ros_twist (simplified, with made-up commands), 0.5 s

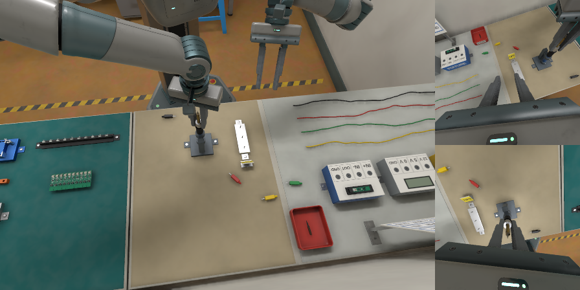R 508 -175 150, 0 0 -100, -70 -71 0, 20. L 524 53 208, 48 -32 -82, -56 -83 0, 40. Base. Camera 856 -319 777, -36 22 -90, 50 87 1

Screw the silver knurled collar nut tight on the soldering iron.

right_twist: {linear: {x: 0.000, y: 0.000, z: 0.000}, angular: {x: 0.01, y: -0.01, z: -0.81}}
right_gripper: {position: 0.000}
left_twist: {linear: {x: 0.000, y: 0.000, z: 0.000}, angular: {x: 0.00, y: 0.00, z: 0.00}}
left_gripper: {position: 0.040}
cmd_vel: {linear: {x: 0.000, y: 0.000}, angular: {z: 0.000}}
